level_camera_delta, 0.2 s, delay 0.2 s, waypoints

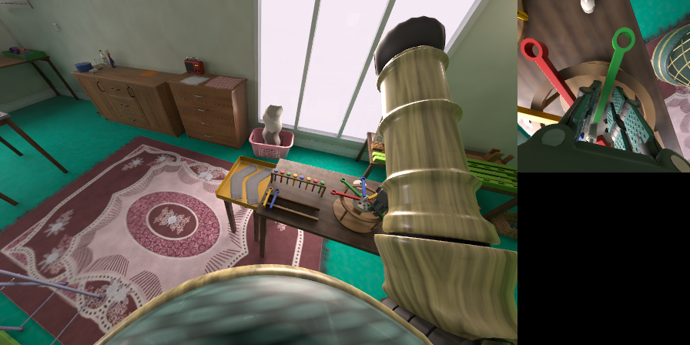R 567 728 454, 0 100 0, -91 0 -42, 24. Base. Head -8 46. Camera 870, 0 72 69, 100 0 0

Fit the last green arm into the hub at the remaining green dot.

R501491499501500500501 B500500500 E501500
